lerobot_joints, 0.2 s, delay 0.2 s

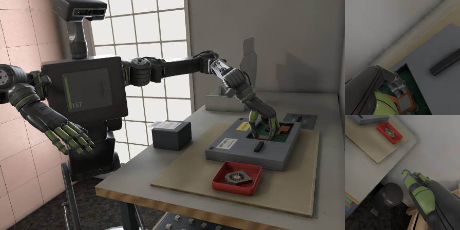R joints 98 57 -84 123 -92 66 -157, 418 -137 1003, -3 -3 -100, 70 71 -4, 29, tips 55 104 74, 27 143 97, 5 153 102, -17 145 98, -40 121 88. L joints 62 91 -68 107 56 -63 62, 439 520 901, 1 -1 -100, -81 -58 0, 29, tips 15 -24 124, 24 -68 126, 6 -68 126, -10 -41 58, -21 -39 53. Torso joints 371. Base. Camera 1193 -136 1290, -88 37 -29, 41 91 -8
{"right_j1.pos": 97.9, "right_j2.pos": 57.3, "right_j3.pos": -83.8, "right_j4.pos": 122.9, "right_j5.pos": -92.5, "right_j6.pos": 66.0, "right_j7.pos": -156.7, "right_grip.pos": 31, "right_thumb_x.pos": 55.2, "right_thumb_y.pos": 103.8, "right_thumb_z.pos": 74.4, "right_index_x.pos": 26.5, "right_index_y.pos": 143.5, "right_index_z.pos": 96.7, "right_middle_x.pos": 4.5, "right_middle_y.pos": 153.0, "right_middle_z.pos": 101.9, "right_ring_x.pos": -17.5, "right_ring_y.pos": 144.7, "right_ring_z.pos": 97.7, "right_little_x.pos": -39.5, "right_little_y.pos": 121.0, "right_little_z.pos": 87.8, "left_j1.pos": 62.0, "left_j2.pos": 90.6, "left_j3.pos": -68.1, "left_j4.pos": 107.2, "left_j5.pos": 56.4, "left_j6.pos": -62.7, "left_j7.pos": 62.2, "left_grip.pos": 30, "left_thumb_x.pos": 15.4, "left_thumb_y.pos": -24.1, "left_thumb_z.pos": 124.2, "left_index_x.pos": 23.8, "left_index_y.pos": -68.1, "left_index_z.pos": 125.8, "left_middle_x.pos": 6.3, "left_middle_y.pos": -68.5, "left_middle_z.pos": 125.6, "left_ring_x.pos": -9.6, "left_ring_y.pos": -40.6, "left_ring_z.pos": 58.1, "left_little_x.pos": -21.0, "left_little_y.pos": -39.2, "left_little_z.pos": 53.0, "t1.pos": 370.7, "forward.pos": 0.0, "left.pos": 0.0, "turn_left.pos": 0.0}

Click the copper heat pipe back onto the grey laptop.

{"right_j1.pos": 97.9, "right_j2.pos": 57.2, "right_j3.pos": -83.9, "right_j4.pos": 122.8, "right_j5.pos": -92.5, "right_j6.pos": 66.0, "right_j7.pos": -156.7, "right_grip.pos": 31, "right_thumb_x.pos": 55.3, "right_thumb_y.pos": 103.7, "right_thumb_z.pos": 74.4, "right_index_x.pos": 26.6, "right_index_y.pos": 143.5, "right_index_z.pos": 96.3, "right_middle_x.pos": 4.5, "right_middle_y.pos": 153.1, "right_middle_z.pos": 101.8, "right_ring_x.pos": -17.5, "right_ring_y.pos": 144.6, "right_ring_z.pos": 97.8, "right_little_x.pos": -39.8, "right_little_y.pos": 122.6, "right_little_z.pos": 85.3, "left_j1.pos": 62.5, "left_j2.pos": 90.6, "left_j3.pos": -67.5, "left_j4.pos": 107.1, "left_j5.pos": 57.2, "left_j6.pos": -63.5, "left_j7.pos": 61.4, "left_grip.pos": 42, "left_thumb_x.pos": 15.2, "left_thumb_y.pos": -17.5, "left_thumb_z.pos": 124.3, "left_index_x.pos": 24.4, "left_index_y.pos": -75.1, "left_index_z.pos": 125.3, "left_middle_x.pos": 5.9, "left_middle_y.pos": -75.5, "left_middle_z.pos": 125.3, "left_ring_x.pos": -9.6, "left_ring_y.pos": -39.8, "left_ring_z.pos": 61.0, "left_little_x.pos": -21.1, "left_little_y.pos": -39.2, "left_little_z.pos": 55.4, "t1.pos": 370.7, "forward.pos": 0.0, "left.pos": -0.1, "turn_left.pos": 0.0}
